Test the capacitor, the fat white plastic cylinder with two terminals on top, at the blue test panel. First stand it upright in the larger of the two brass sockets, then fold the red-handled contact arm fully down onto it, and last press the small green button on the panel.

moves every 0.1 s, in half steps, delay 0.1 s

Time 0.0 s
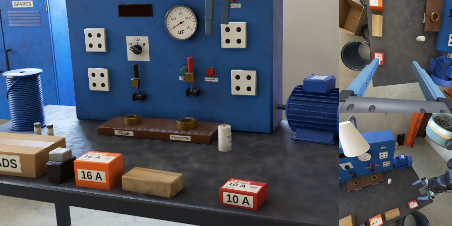C517 R524547558494598520548485586080e571513489

hold
R500502500
R500510500e500512500
R500522500e500524500
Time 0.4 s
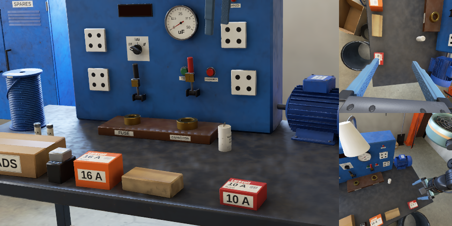C517 R524548558494598520548485586080e571514489

R500532500e500532500
R500540500e501538498
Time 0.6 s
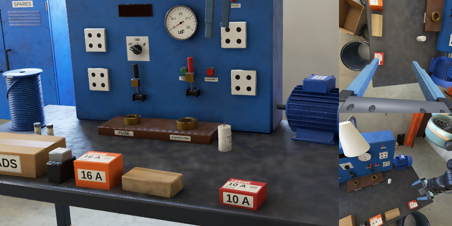C517 R524552558494598520548485586080e571517489

R500550500e501544498
R500552500e501546498
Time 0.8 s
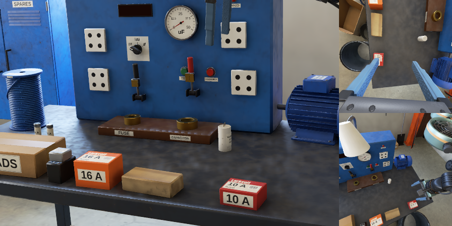C517 R524558558494598520548485586080e571522489

R500544500e500544500
R500542500e500542500
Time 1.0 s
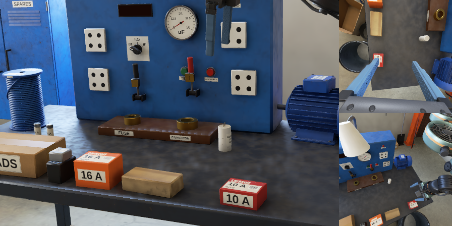C517 R524562558494598520548485586080e571527489

R500542500e500542500
R500542500e500542500
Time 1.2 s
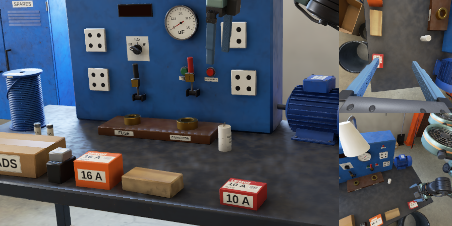C517 R524567558494598520548485586080e571532489

R500542500e500542500
R500542500e500542500
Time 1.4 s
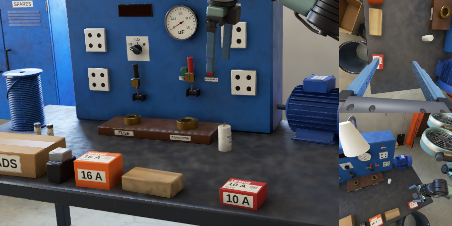C517 R524571558494598520548485586080e571537489

R500542500e500542500
R500540500e500542500
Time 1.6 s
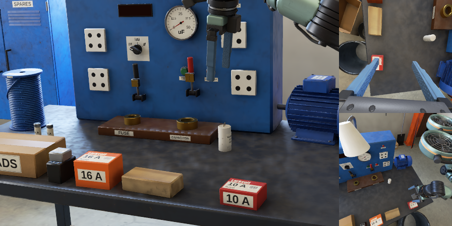C517 R524577558494598520548485586080e571542489

R500540500e500542500
R500538500e500540500
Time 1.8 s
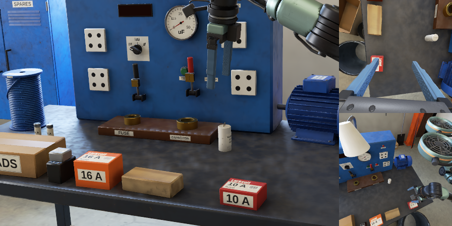C517 R524581558494598520548485586080e571546489

R500540500e500538500
R500538500e500538500
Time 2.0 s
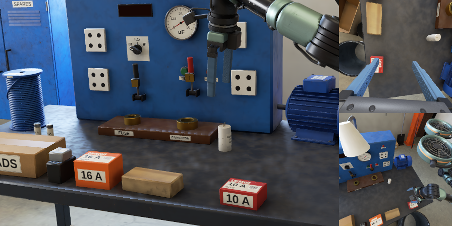C517 R524585558494598520548485586080e571551489

R500538500e500538500
R500536500e500538500
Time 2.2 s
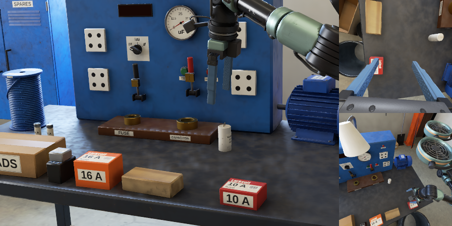C517 R524589558494598520548485586080e571555489

R500536500e500536500
R500530500e499534502
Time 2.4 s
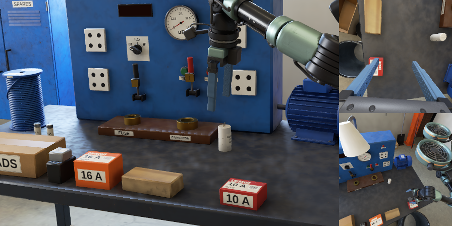C517 R524595558494598520548485586080e571559489

R500520500e500528504
R500510500
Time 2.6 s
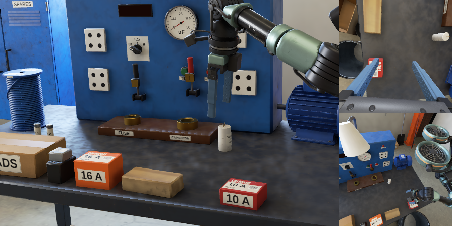C517 R524597558494598520548485586080e571562489

R500502500
hold
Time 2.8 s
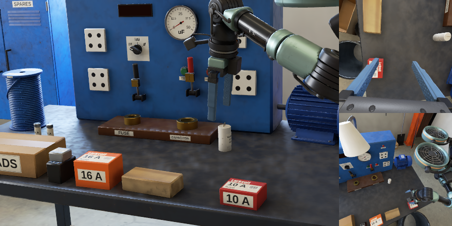C517 R524597558494598520548485586080e571563490

hold
hold
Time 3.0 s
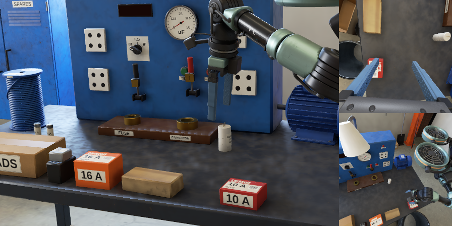C517 R524597558494598520548485586080e571563490

R506508519503504503500
R512516543505508508500
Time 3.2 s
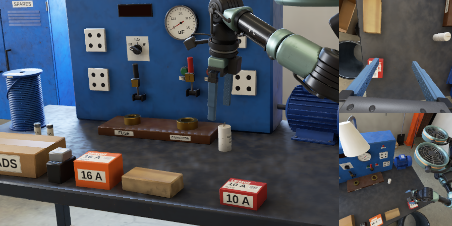C517 R525598560493597521550485586080e571563490

R516522566506510513500
R520528580509512516500
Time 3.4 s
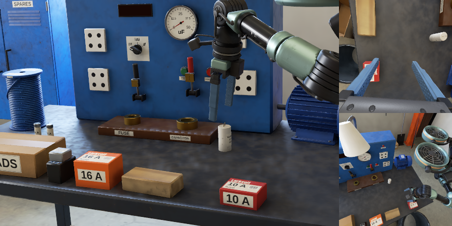C517 R527601569488596525555486582080e570564491

R524530590510516519500
R525532593509516521500
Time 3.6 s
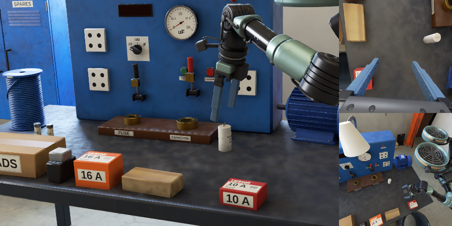C517 R529604577484595528559487579080e568566493

R525532594509516521500
R525530594509516521500
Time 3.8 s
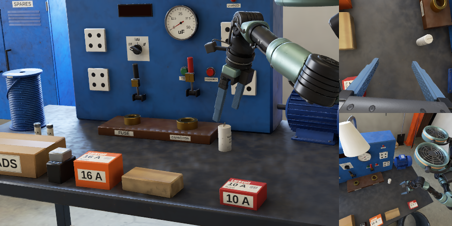C517 R532607587478592532565489575080e566566496

R525530594509514521500
R525532593509514521500e476512549
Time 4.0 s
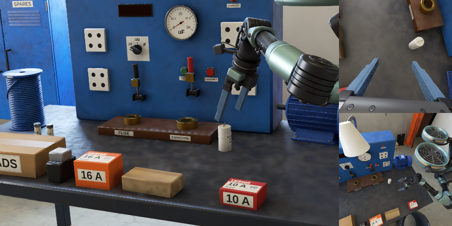C517 R535611598473589537570492571080e563567501

R524528586508514520500
R519524575506512519500
